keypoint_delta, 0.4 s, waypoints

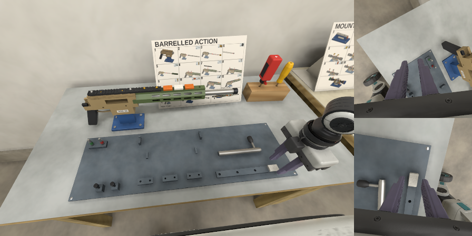R 344 492 198, 0 100 0, 10 0 -99, 38. L -427 280 163, -3 95 31, 25 -29 92, 22. Base. Head -6 51. Camera 1344, 0 78 63, 100 0 0

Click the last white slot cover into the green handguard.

R498523500502501500502500500 L500500500 B500500500
